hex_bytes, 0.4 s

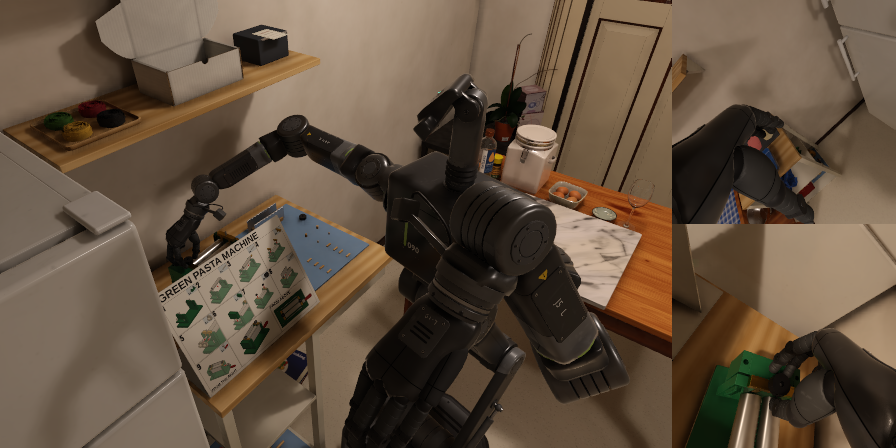R -451 948 1075, -1 100 1, -73 0 -68, 27, tips 12 24 125, 30 64 126, 8 69 125, -10 41 62, -22 41 56. L 57 468 295, 0 100 0, 77 0 63, 96, tips 15 12 123, 21 -106 124, 4 -106 125, -13 -107 122, -28 -104 102. Base. Camera 1090, -1 61 79, 100 2 0

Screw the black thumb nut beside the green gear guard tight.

800800800800800800FB18398D07E57AB7887F27E77747F1800800800800800800800800800800800800000800800800800800800800800800800800800800800800800800800
